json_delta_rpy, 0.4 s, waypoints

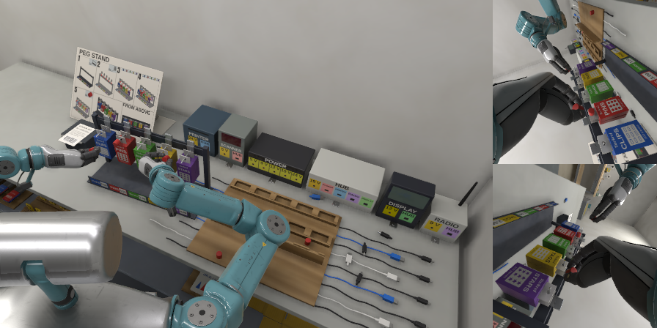R 587 -79 227, 87 -27 -42, 31 95 4, 9, tips 16 35 125, 22 59 125, 4 59 125. L 611 147 226, 87 -28 -41, 25 96 -13, 9, tips 15 -34 124, 21 -58 125, 4 -59 126. Base. Camera -154 -297 948, 72 -2 -70, 1 -100 5

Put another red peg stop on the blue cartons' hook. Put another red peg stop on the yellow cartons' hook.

{"right": {"position": {"x": -1.8, "y": 30.8, "z": -15.9}, "rotation": {"roll": -3.0, "pitch": -16.4, "yaw": -1.9}, "grip": 0.00, "thumb": {"thumb_x": 1.2, "thumb_y": 9.5, "thumb_z": -3.8}, "index": {"index_x": -1.2, "index_y": -5.8, "index_z": -2.3}, "middle": {"middle_x": 0.2, "middle_y": -4.1, "middle_z": -1.7}}, "left": {"position": {"x": 34.6, "y": 27.5, "z": -16.5}, "rotation": {"roll": -3.8, "pitch": -16.5, "yaw": -1.5}, "grip": 0.00, "thumb": {"thumb_x": -0.1, "thumb_y": -9.4, "thumb_z": -2.6}, "index": {"index_x": -0.5, "index_y": 6.2, "index_z": -2.0}, "middle": {"middle_x": -0.3, "middle_y": 4.3, "middle_z": -2.3}}, "base": {"forward": 0.1, "left": 0.0, "turn_left": 0.0}}
